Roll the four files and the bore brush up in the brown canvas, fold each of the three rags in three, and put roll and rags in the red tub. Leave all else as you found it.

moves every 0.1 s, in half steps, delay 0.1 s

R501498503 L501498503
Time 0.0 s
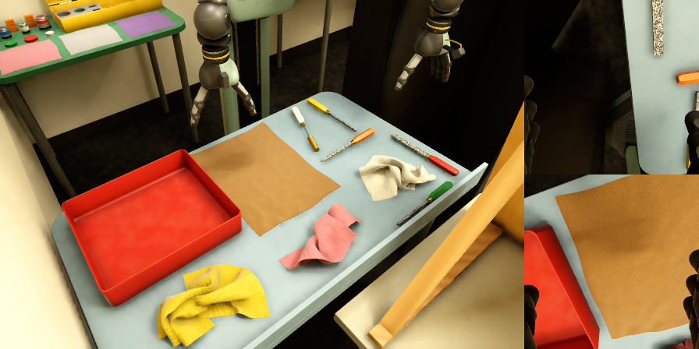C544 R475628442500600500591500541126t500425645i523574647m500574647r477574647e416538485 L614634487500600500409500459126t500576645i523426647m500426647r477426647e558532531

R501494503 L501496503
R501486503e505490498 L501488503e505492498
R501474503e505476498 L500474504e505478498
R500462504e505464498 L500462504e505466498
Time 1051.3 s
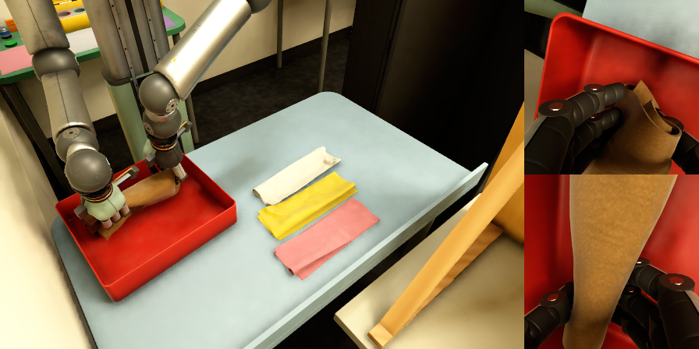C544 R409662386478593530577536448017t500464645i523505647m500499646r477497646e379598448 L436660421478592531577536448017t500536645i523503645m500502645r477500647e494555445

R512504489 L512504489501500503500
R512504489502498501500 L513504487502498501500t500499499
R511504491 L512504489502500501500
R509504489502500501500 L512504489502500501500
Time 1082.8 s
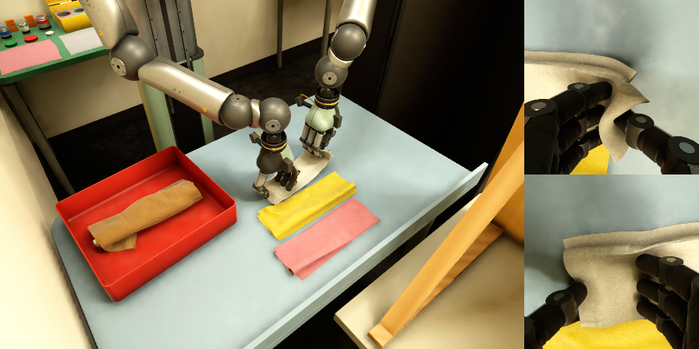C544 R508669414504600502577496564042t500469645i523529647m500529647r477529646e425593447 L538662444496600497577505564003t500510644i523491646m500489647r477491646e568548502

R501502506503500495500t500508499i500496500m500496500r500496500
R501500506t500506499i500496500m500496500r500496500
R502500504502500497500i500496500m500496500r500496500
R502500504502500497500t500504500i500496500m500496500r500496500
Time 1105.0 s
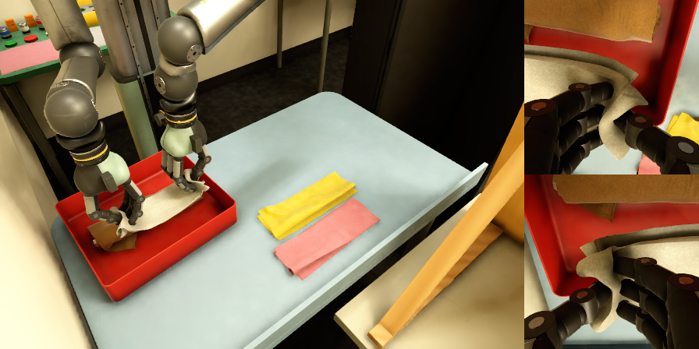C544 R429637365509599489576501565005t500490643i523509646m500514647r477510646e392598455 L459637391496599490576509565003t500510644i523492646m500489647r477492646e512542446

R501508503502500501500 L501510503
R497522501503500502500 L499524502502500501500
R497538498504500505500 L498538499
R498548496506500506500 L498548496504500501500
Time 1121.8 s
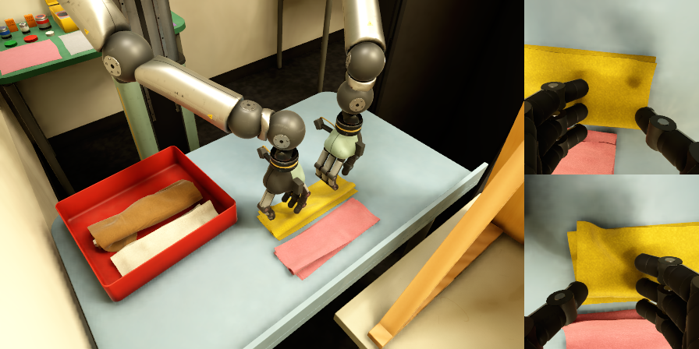C544 R511661390500600499580501559041t500470645i523528647m500529647r477529646e430582427 L547662418497600498580504559041t500530645i523471647m500471647r477471647e549544479

hold
R496502502 L497502501
R496506502501500498500 L497506501
R496512502 L496512502
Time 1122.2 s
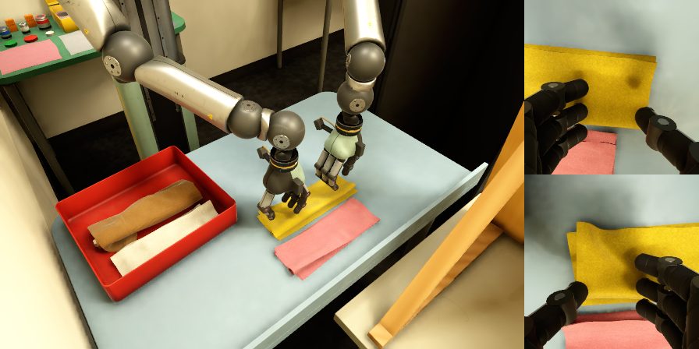C544 R511662390500600499580501559041t500470645i523528647m500529647r477529646e430582427 L547663418497600498580504560041t500530645i523471647m500471647r477471647e549544479

R494518501501500498500 L496518502
R496520499501500498500 L496524502
R496522499502500497500 L494524501
R496518502 L497518501
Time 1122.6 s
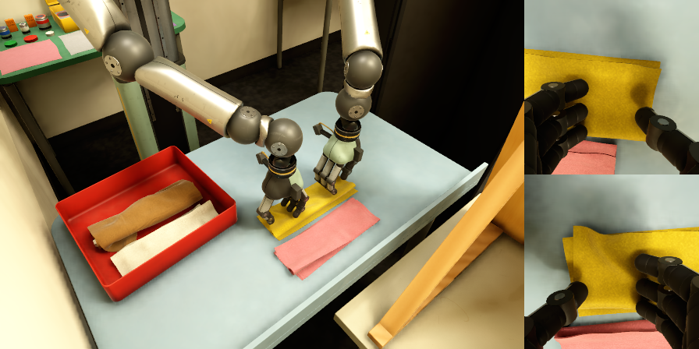C544 R511666390501600501580499559041t500470645i523528647m500529647r477529646e431582426 L547667418496600498580504559041t500530645i523471647m500471647r477471647e547547478

R493514503 L496512502
R496508502 L496508502
hold
Lt500501500m500500499
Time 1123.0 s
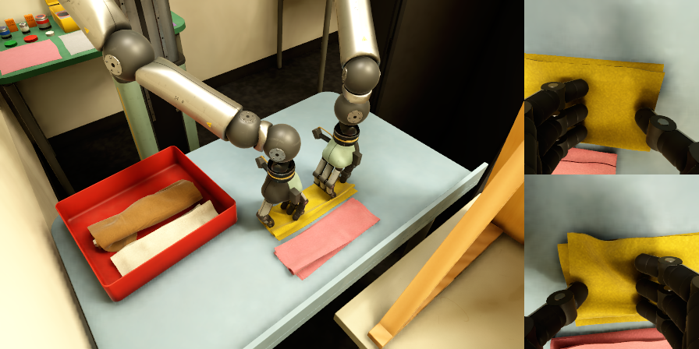C544 R511669390502600501580498559041t500470645i523528647m500529647r477529646e432581426 L547670418497600498580504559041t500530645i523471647m500471647r477471647e545549477

hold
Ri500499500m500499500 Li500501499m500501499r500502499
Rt500501500 L497500501t500498500i500502499
R496500502501500498500t500504499i500497499m500497499r500498499 Lt500495499i500503499m500503500r500504499
R498500503504500498500t500508498i500496499m500496499r500496499 L496500499499500502500t500492498i500504499m500504499r500504499
R501502503504500498500t500509498i500496499m500496499r500495499 L494500498498500503500t500492498m500504499r500504499
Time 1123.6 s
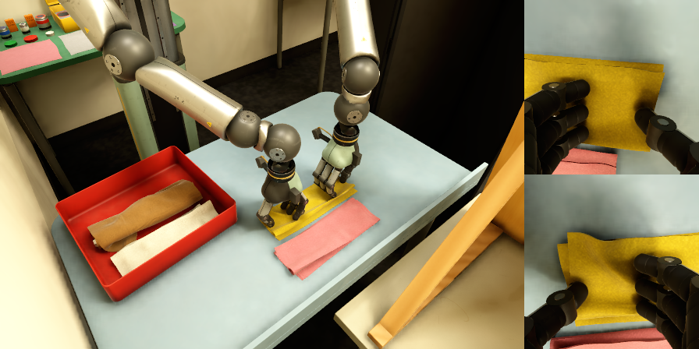C544 R511669390502600501580498560040t500470645i523527647m500528647r477529646e431581426 L547670418497600498580504559039t500529644i523473646m500472646r477473646e545549476

R502500504502500497500i500496500m500496500 L492500497495500504500t500493499i500504500m500504500r500504500
R501500506503500495500t500506499i500496500r500496500e501496491 L492498497495500504500i500503500m500503500
R499500504503500495500m500497500r500497500 L494498498498500503500t500496500i500503500m500503500r500503500
R501498503503500495500t500504500i500497500m500497500r500497500 L494498498498500503500t500496500i500504500m500503500r500504500
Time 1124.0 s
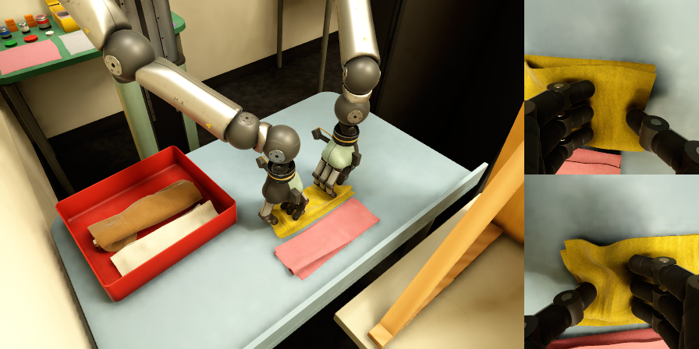C544 R511669391504600503580495560028t500478643i523523646m500524646r477524645e432581425 L546670417495600496580507559028t500522643i523477646m500476646r477477646e546549478

Rt500503500i500497500m500497500r500497500 L494498498498500503500m500503500
R499500504t500503500m500497500r500497500 L496500499t500497500i500503500m500503500r500503500
R498500503501500498500t500503500i500497500m500497500r500497500 L496498499499500502500t500497500i500503500m500503500r500503500
Rt500503500m500497500r500497500 Lt500497500i500503500m500503500r500503500
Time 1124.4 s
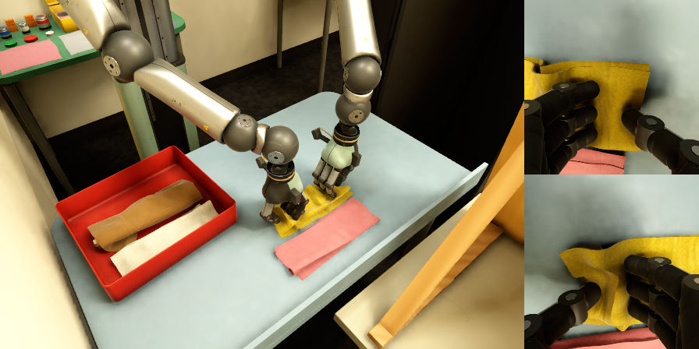C544 R512669391506600505580492560020t500482642i523519646m500520646r477520645e431581425 L545670417492600495580509559020t500517643i523481646m500480646r477481646e546550478

Rt500503500i500497500m500497500r500497500 Lt500497500i500503500m500503500r500503500
Rt500503500i500497499m500497499 Lt500499500
Rt500501501i500498500m500498500 Lt500501501i500501500r500501500
Rt500499501m500499500 Lt500502501
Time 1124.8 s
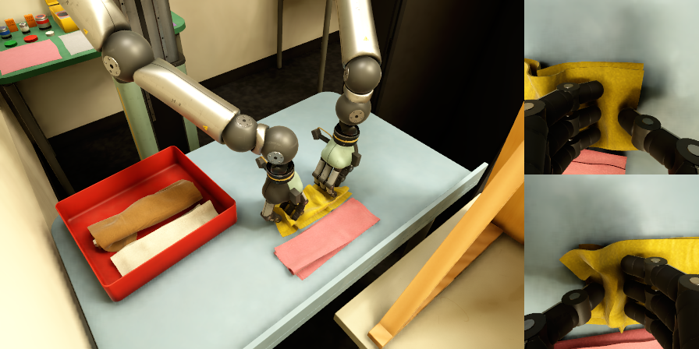C544 R512669391507600505580492559014t500485642i523516646m500517646r477517645e431581425 L545670417492599494580510559014t500515642i523484646m500483646r477484646e546550478

Rt500498502i500500501r500500501 Lt500503502i500499501m500500501
Rt500497502 Lm500499501r500499501
L499500502
hold
Li500501500r500501500
hold
Rm500500501 Lt500503501r500500499
L499500502t500505501i500498500m500498500r500498500
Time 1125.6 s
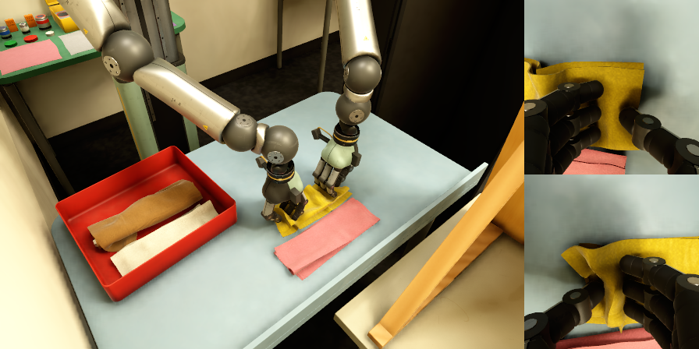C544 R512669391507600505580492560014t500485644i523516646m500517646r477517646e431581425 L545670417492599494580510559015t500516644i523484646m500483646r477484646e546550478

Lt500507501i500495500m500496500r500495500
Li500495500m500496500r500495500
Lt500507501r500496500
Lt500507501
Lt500509502i500497500m500497500r500497500
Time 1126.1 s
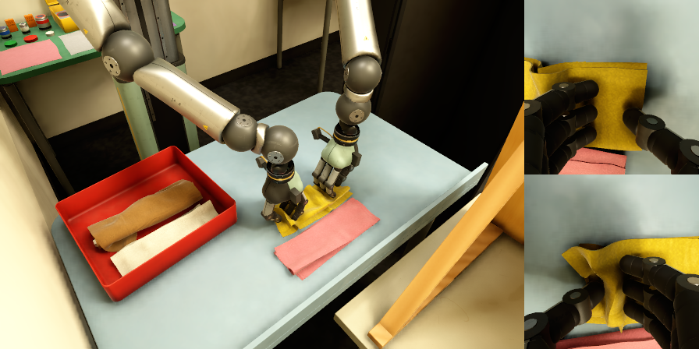C544 R512669391507600505580492560014t500485644i523516646m500517647r477517646e431581425 L545670417492599494580510559022t500519644i523480646m500479646r477479646e546550478

L499500504
L501500506t500510502i500497500m500497500r500497500
L503502507501500498500t500509502m500498500
L504502505t500510501i500497500m500497500r500497500
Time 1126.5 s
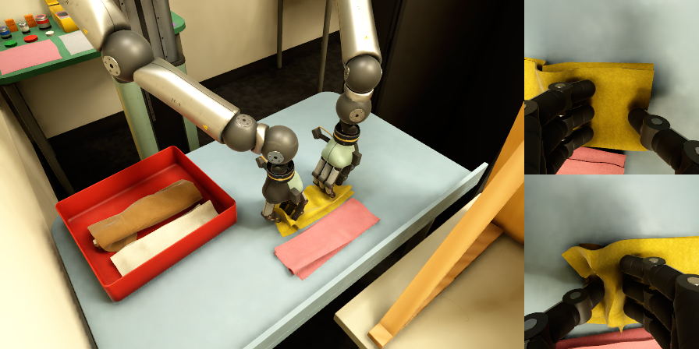C544 R512669391507600505580491560014t500485644i523516646m500517647r477517646e431581425 L545670417492600494580510559030t500524644i523477646m500477647r477477646e546549478

L504502505t500509501
L503502507t500510501i500496500m500497500r500497500
L503502507501500498500
Lt500508501i500497500m500497500r500497500
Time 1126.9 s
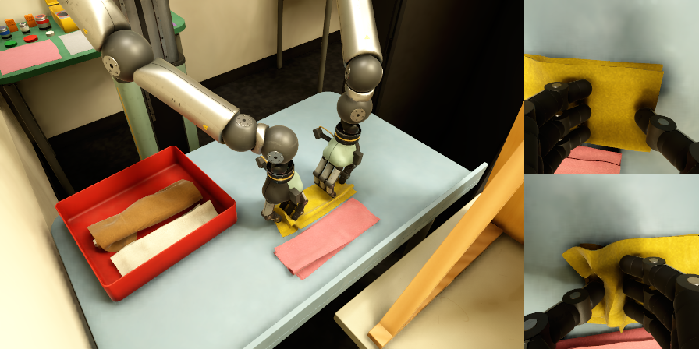C544 R512669391507600505580491560014t500485644i523516646m500517647r477517646e431581425 L546669417493600495580509559039t500530645i523474647m500474647r477474646e547549478

L499502504501500498500
L499504504502500497500
L498504503503500495500
L498504503503500495500t500504501
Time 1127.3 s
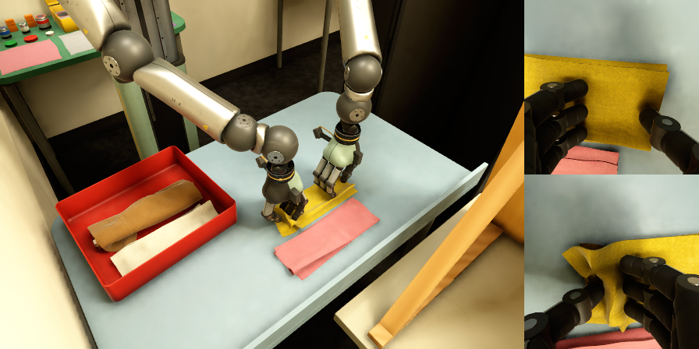C544 R512669391507600505580491560015t500485644i523516646m500517647r477517646e431581425 L547669418495600496580507559045t500534645i523471647m500471647r477471646e546549478

L498504503503500495500t500499500i500501500m500502500r500501500
Lt500494499i500503500m500503500r500503500
L498502503503500499500t500490498i500505499m500505499r500505499
hold
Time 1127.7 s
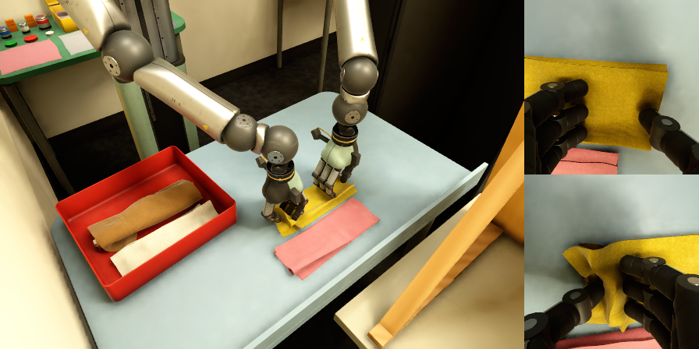C544 R512669391507600505580491560015t500485644i523516646m500517647r477517646e431581425 L547670418498600498580503559044t500533645i523471647m500472647r477471646e545549476

L497500501500500500500t500495499m500503499
Lt500499500i500502500m500502500r500502500
hold
Lt500501501
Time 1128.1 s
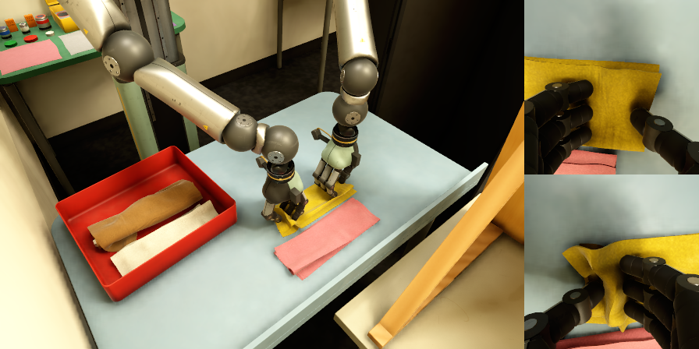C544 R512669391507600505580492560015t500484644i523516646m500517647r477517646e431581426 L547670418498600499580502559032t500526643i523476646m500476646r477476646e545549476

Lr500500501
Lt500502501
L499500502499500502500
L499502502i500499501m500499501
L497502501499500502500t500502501i500498501m500498501r500498500
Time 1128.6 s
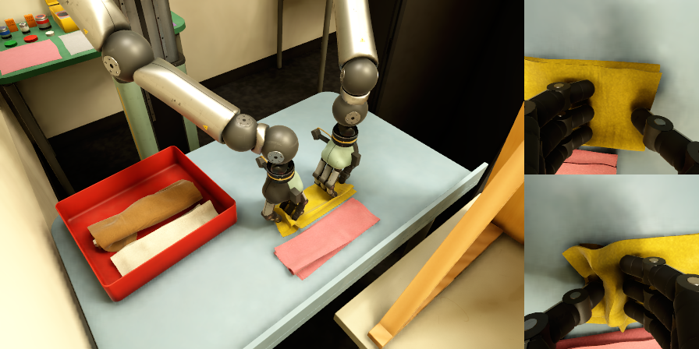C544 R512669391507600505580492560015t500484644i523516646m500517647r477517646e431581426 L547670418498600498580503559032t500526644i523477646m500477646r477476647e545549476

Lt500501501r500499500
L496502499499500502500r500499500
L494502498i500501500m500501500
L492502497498500503500t500498500i500502500m500503500r500502500
L492504497t500494499i500504499m500504499r500504499
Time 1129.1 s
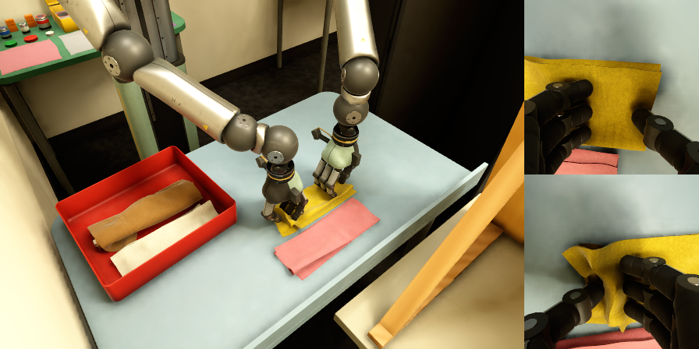C544 R512669391507600505580491560015t500484644i523516646m500517647r477517646e431581425 L547670418497600498580503559034t500527644i523475647m500475647r477475647e545549476

L493504500t500491498i500505499m500505499r500505499
L491504499m500504499r500504499
L494502498t500494499i500504499m500504499r500504499
Lt500496499i500503499m500503499
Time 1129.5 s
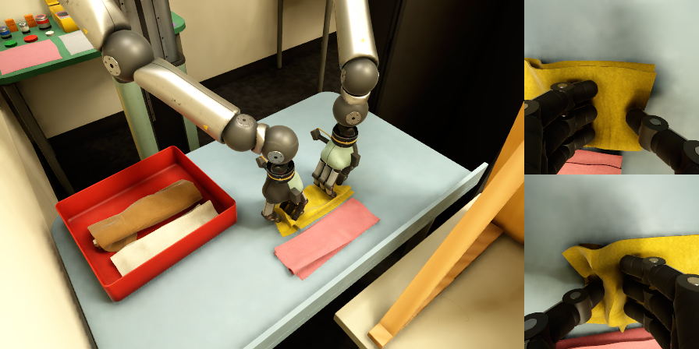C544 R512669391507600505580492560015t500484644i523516646m500517647r477517646e431581425 L546670417496600497580505559023t500521643i523480646m500480646r477479646e544550476

L496500499t500496500i500503500m500503500r500503500
hold
Li500502500m500502500r500502500
Li500503500m500502500r500502500
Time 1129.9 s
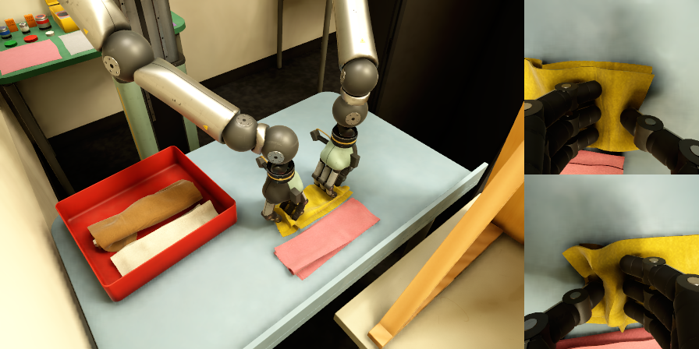C544 R512669391507600505580492559015t500484644i523516646m500517647r477517646e431581425 L545670417496600497580505559016t500517642i523483645m500483645r477482645e544550476

Lt500500501i500502500
Lt500502501
Li500500501m500500501r500500501
L497500501496500502500i500499501m500499501
L497498501495500504500t500504502i500497501m500497501r500498501
